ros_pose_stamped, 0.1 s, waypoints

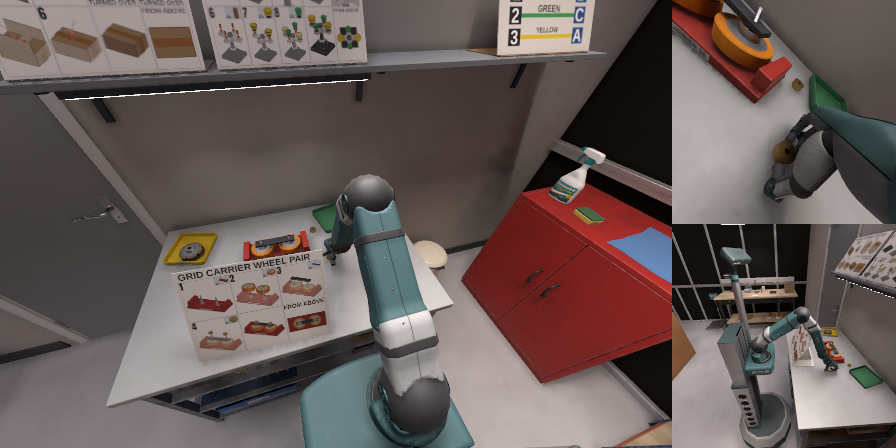R 608 5 -1, -5 0 -100, 100 -2 -5, 22, tips 17 21 106, 17 73 107, 6 44 74. Base. Camera 19 150 792, 69 -20 -69, -28 -96 0
pose: {position: {x: 0.6082, y: 0.0054, z: -0.0008}, orientation: {x: -0.714, y: -0.700, z: 0.017, w: 0.018}}
gripper: {position: 0.0220}
thumb: {thumb_x: 0.0167, thumb_y: 0.0213, thumb_z: 0.1060}
index: {index_x: 0.0169, index_y: 0.0730, index_z: 0.1074}
middle: {middle_x: 0.0065, middle_y: 0.0437, middle_z: 0.0741}
base: {forward: 0.0000, left: 0.0000, turn_left: 0.000}

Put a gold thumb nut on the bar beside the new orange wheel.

pose: {position: {x: 0.6080, y: 0.0058, z: -0.0003}, orientation: {x: -0.714, y: -0.700, z: 0.016, w: 0.017}}
gripper: {position: 0.0177}
thumb: {thumb_x: 0.0168, thumb_y: 0.0230, thumb_z: 0.1064}
index: {index_x: 0.0177, index_y: 0.0668, index_z: 0.1074}
middle: {middle_x: 0.0065, middle_y: 0.0437, middle_z: 0.0738}
